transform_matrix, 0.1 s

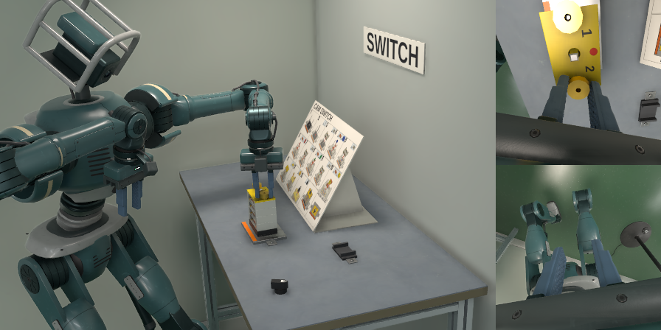R 276 -120 1022, -17 -1 -99, 0 -100 1, 33. L 389 255 933, 1 -1 -100, 87 49 0, 25. Base. Camera 1269 -998 1586, -56 75 -35, 82 57 -7
right matrix: 0.985 0.001 -0.171 0.276 0.000 -1.000 -0.006 -0.120 -0.171 0.006 -0.985 1.022; gripper: 0.033
left matrix: -0.494 0.869 0.006 0.389 0.869 0.494 -0.005 0.255 -0.008 0.003 -1.000 0.933; gripper: 0.025
base: 0.000 0.000 0.000

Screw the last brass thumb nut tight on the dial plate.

right matrix: 0.985 0.001 -0.170 0.276 0.000 -1.000 -0.006 -0.120 -0.170 0.006 -0.985 1.023
left matrix: -0.028 1.000 0.002 0.389 1.000 0.028 0.001 0.255 0.001 0.002 -1.000 0.933; gripper: 0.020
